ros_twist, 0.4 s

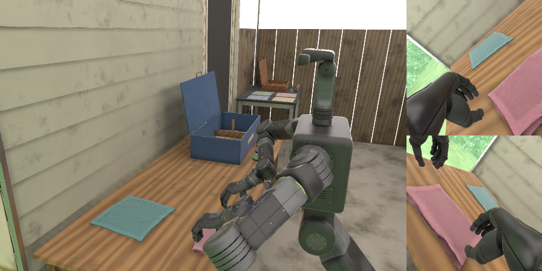R 313 -76 855, 20 10 -97, 87 44 23, 31, tips 15 24 124, 21 70 126, 4 70 126, -13 71 122, -28 72 109. L 336 176 867, 22 -1 -97, -97 8 -23, 27, tips 15 -26 124, 21 -68 125, 4 -68 125, -13 -68 121, -28 -70 109. Base. Camera 15 1083 1572, 33 -89 -31, -94 -35 1

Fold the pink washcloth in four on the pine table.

right_twist: {linear: {x: 0.013, y: 0.064, z: 0.010}, angular: {x: -0.12, y: 0.13, z: 0.56}}
right_gripper: {position: 0.032}
right_thumb: {thumb_x: 0.000, thumb_y: 0.000, thumb_z: 0.000}
right_index: {index_x: 0.000, index_y: 0.000, index_z: 0.000}
right_middle: {middle_x: 0.000, middle_y: 0.000, middle_z: 0.000}
right_ring: {ring_x: 0.000, ring_y: 0.000, ring_z: 0.000}
right_little: {little_x: 0.000, little_y: 0.000, little_z: 0.000}
left_twist: {linear: {x: 0.123, y: 0.016, z: 0.021}, angular: {x: 0.00, y: 0.06, z: -0.01}}
left_gripper: {position: 0.027}
left_thumb: {thumb_x: 0.000, thumb_y: 0.000, thumb_z: 0.000}
left_index: {index_x: 0.000, index_y: 0.000, index_z: 0.000}
left_middle: {middle_x: 0.000, middle_y: 0.000, middle_z: 0.000}
left_ring: {ring_x: 0.000, ring_y: 0.000, ring_z: 0.000}
left_little: {little_x: 0.000, little_y: 0.000, little_z: 0.000}
cmd_vel: {linear: {x: 0.000, y: 0.000}, angular: {z: 0.000}}
